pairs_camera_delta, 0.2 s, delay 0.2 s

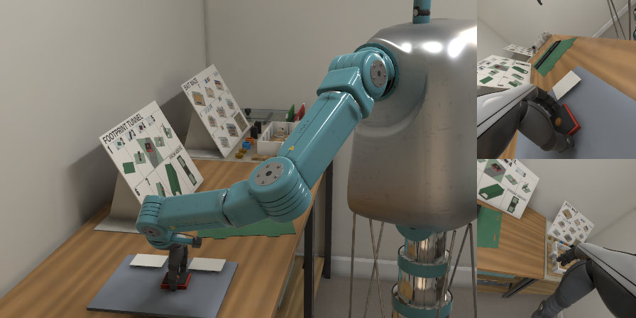R 345 -170 2010, 3 95 32, -72 -20 66, 96, tips 15 -12 123, 21 106 124, 4 106 125. L -138 265 1464, 0 94 34, -13 33 -93, 55, tips 15 -11 125, 21 -82 125, 4 -81 125. Base. Camera 733, -3 -95 -32

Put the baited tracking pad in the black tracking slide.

L: position x=-1 y=-12 z=-4 grip=-17 thumb thumb_x=+0 thumb_y=-11 thumb_z=-1 index index_x=+0 index_y=+7 index_z=+0 middle middle_x=+0 middle_y=+6 middle_z=-1 | base forward=+0 left=+0 turn_left=+0.0
